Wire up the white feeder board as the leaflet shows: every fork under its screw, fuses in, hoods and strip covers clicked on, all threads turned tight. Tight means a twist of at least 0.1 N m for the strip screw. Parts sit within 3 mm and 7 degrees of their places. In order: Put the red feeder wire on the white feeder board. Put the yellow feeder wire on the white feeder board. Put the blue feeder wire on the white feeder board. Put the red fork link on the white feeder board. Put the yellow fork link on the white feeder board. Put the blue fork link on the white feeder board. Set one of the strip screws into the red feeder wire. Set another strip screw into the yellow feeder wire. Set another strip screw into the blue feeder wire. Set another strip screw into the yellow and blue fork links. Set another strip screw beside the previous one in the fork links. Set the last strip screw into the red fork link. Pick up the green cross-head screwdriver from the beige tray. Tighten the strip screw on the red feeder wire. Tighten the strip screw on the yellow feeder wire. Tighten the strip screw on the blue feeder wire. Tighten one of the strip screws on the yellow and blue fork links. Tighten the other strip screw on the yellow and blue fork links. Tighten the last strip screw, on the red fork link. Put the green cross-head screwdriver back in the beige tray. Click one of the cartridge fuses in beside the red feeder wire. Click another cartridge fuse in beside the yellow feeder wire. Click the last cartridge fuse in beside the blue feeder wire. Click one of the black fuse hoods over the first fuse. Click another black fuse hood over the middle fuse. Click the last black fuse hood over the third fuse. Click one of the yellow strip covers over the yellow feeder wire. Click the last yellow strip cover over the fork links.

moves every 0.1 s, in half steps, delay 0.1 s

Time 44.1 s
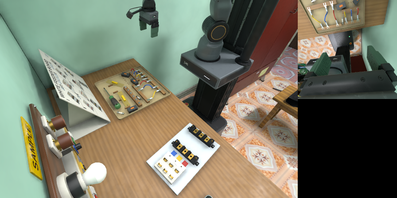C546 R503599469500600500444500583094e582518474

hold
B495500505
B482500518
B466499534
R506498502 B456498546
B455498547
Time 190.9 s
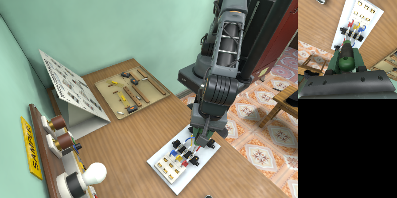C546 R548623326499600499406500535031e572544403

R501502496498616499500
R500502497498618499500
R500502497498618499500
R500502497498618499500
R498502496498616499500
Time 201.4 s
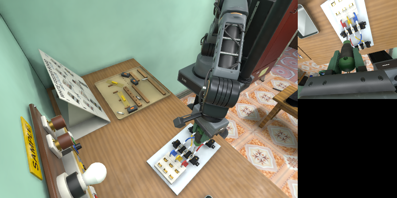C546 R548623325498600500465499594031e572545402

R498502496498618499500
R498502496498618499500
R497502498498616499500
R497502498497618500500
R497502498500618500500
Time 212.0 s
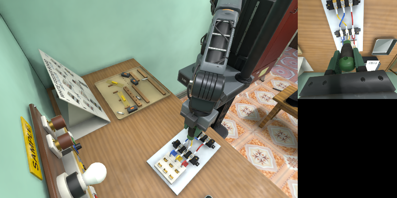C546 R542622330501600501567499426031e570543405

R499502502500614500500
R499502504500618500500
R500502503500620500500
R500502503500620500500
R502502501501618498500
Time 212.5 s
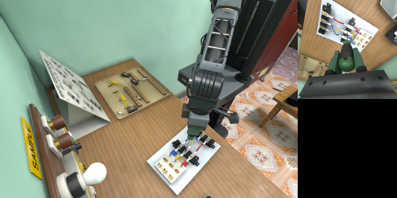C546 R542623331501600499470499405031e570543406

R503502502500618500500
R503502502500618500500
R504502501500618500500
R503502500500616497500
R503502500498618499500
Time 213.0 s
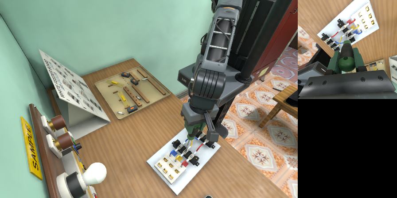C546 R542623331499600499402499481031e571542406

R504502498498620499500
R502502497500618500500
R502502497498616499500
R502502497498618499500
R501502496498620499500
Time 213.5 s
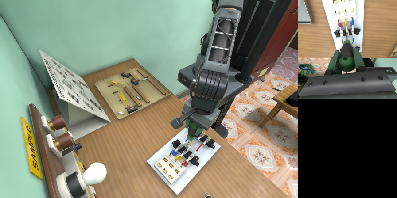C546 R543623331498600500437499578031e571542406

R501502496498618499500
R500502497498618499500
R500502497498618499500
R498502496500620500500
R498502496500618500500
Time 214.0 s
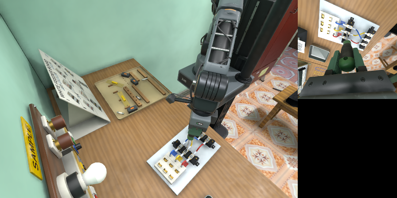C546 R543623331499600501539499592031e571543405

R497502498499618502500
R498502499499618502500
R496502499499618502500
R496502499500610500500
R497500500500570500500
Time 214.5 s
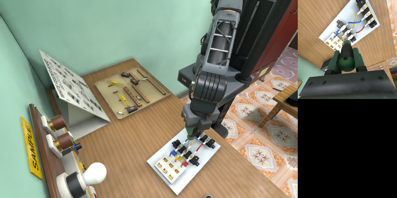C546 R542623330501600502600499509031e570544404

hold
hold
R500500500500500500500
R500500500500496500500
R500494500500474500500
R500486500500448500500
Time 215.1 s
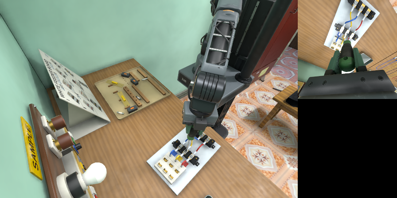C546 R542623330501600501599499489031e570544404

R501488498500416500500
R503494500500392500500
R504500501500380500500
R503500502500380500500
R502500501500378500500
